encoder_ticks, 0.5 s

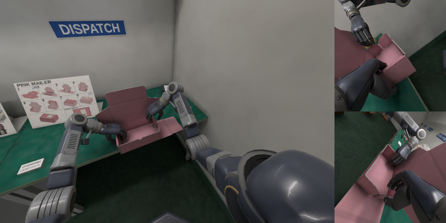R joints 15 54 -11 64 49 -102 -81, 595 -168 894, 21 1 -98, 4 100 2, 28, tips 15 25 124, 21 69 125, 4 69 125, -12 69 122, -27 71 109. L joints 8 55 -22 48 61 -92 -77, 584 65 826, -1 -11 -99, 1 99 -11, 31, tips 15 -24 124, 21 -70 125, 4 -71 125, -12 -71 122, -27 -72 109. Torso joints 518. Base. Camera 112 -34 1388, 69 -31 -65, -41 -91 0
2215,2659,1922,2781,2610,882,1124,28,15,25,124,21,69,125,4,69,125,-12,69,122,-27,71,109,2138,2670,1797,2598,2740,998,1169,31,15,-24,124,21,-70,125,4,-71,125,-12,-71,122,-27,-72,109,518,0,0,2048

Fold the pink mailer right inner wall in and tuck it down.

2320,2486,2058,3015,2676,839,1303,51,15,12,124,21,81,125,4,82,125,-12,83,122,-27,84,109,2126,2678,1782,2605,2717,1000,1196,46,15,-16,124,21,-77,125,4,-78,125,-12,-78,122,-27,-80,109,518,0,0,2048
